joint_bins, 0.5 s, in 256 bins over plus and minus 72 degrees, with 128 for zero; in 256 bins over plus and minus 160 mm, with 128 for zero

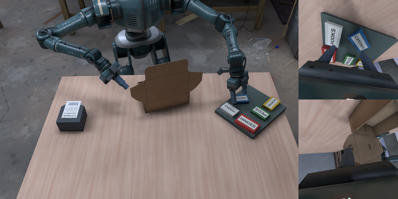R joints 75 72 -81 122 73 -33 13, 493 -187 957, 60 56 -58, -68 74 1, 0. L joints 77 36 -73 57 64 -81 50, 647 341 870, 25 13 -96, -49 87 -1, 77. Torso joints 345. Base. Camera 1498 -275 1896, -68 13 -72, 25 96 -6

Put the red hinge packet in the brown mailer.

127 128 129 127 129 129 126 0 132 113 129 95 126 136 118 179 129 128 128 128
